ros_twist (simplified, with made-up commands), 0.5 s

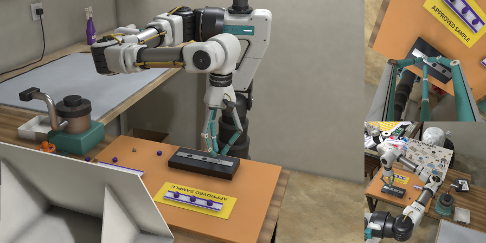R 496 4 72, 0 0 -100, -5 -100 0, 15, tips 0 -13 199, 11 7 200, -12 7 199. Camera 1480 134 628, -88 -21 -42, -23 97 0

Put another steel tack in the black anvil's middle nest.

twist: {linear: {x: -0.042, y: -0.222, z: 0.019}, angular: {x: 0.00, y: -0.01, z: -0.02}}
gripper: {position: 0.015}
thumb: {thumb_x: 0.000, thumb_y: 0.000, thumb_z: 0.000}
index: {index_x: 0.000, index_y: 0.000, index_z: 0.000}
middle: {middle_x: 0.000, middle_y: 0.000, middle_z: 0.000}
